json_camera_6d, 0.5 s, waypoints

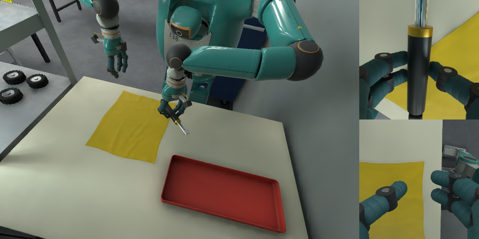R -246 -195 693, -12 63 77, 23 -74 63, 26, tips 0 -22 145, 12 21 146, -12 21 146. L -29 -22 646, -12 63 77, -85 34 -41, 17, tips 0 17 145, 12 -18 146, -12 -18 146. Base. Camera 552, 11 -63 -77
{"right": {"position": [-0.246, -0.195, 0.693], "rotation": [-0.967, -0.248, 0.056, 0.226, -0.740, 0.634], "gripper": 0.026, "thumb": [0.000, -0.022, 0.145], "index": [0.012, 0.021, 0.146], "middle": [-0.012, 0.021, 0.146]}, "left": {"position": [-0.029, -0.022, 0.646], "rotation": [0.517, 0.698, -0.495, -0.848, 0.338, -0.408], "gripper": 0.017, "thumb": [0.000, 0.017, 0.145], "index": [0.012, -0.018, 0.146], "middle": [-0.012, -0.018, 0.146]}, "base": [0.000, 0.000, 0.000]}

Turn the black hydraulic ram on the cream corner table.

{"right": {"position": [-0.246, -0.195, 0.694], "rotation": [-0.967, -0.247, 0.057, 0.227, -0.740, 0.633], "gripper": 0.027, "thumb": [0.000, -0.023, 0.145], "index": [0.012, 0.021, 0.146], "middle": [-0.012, 0.021, 0.146]}, "left": {"position": [-0.117, -0.073, 0.680], "rotation": [0.886, 0.415, -0.208, -0.449, 0.655, -0.608], "gripper": 0.002, "thumb": [0.000, -0.003, 0.136], "index": [0.012, -0.001, 0.139], "middle": [-0.012, -0.001, 0.140]}, "base": [0.000, 0.000, 0.000]}
